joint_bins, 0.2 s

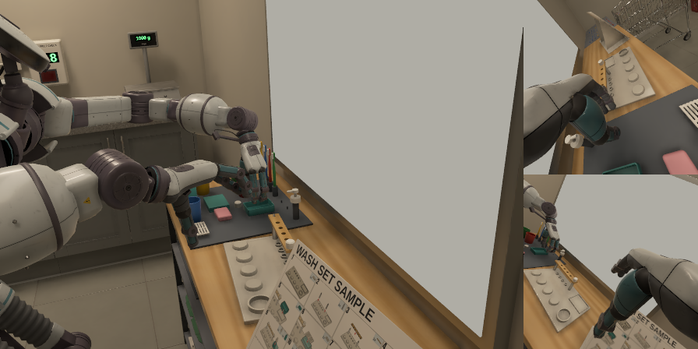R joints 117 102 -83 132 99 -30 -4, 576 -372 345, 38 25 -89, 76 46 46, 119, tips 21 -14 152, 30 130 154, 6 130 155. L joints 102 55 -80 97 104 -59 -42, 735 197 128, 0 0 -100, -23 97 0, 41, tips 22 -27 153, 34 -88 154, 9 -89 154. Torso joints 436. Base. Camera 527 -1254 762, 15 92 -36, 98 -18 -5

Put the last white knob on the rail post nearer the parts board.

126 122 127 124 124 128 132 255 128 128 128 128 128 128 128 128 128 127 124 128 120 130 127 123 88 128 128 128 128 128 128 128 128 128 128 94 124 126
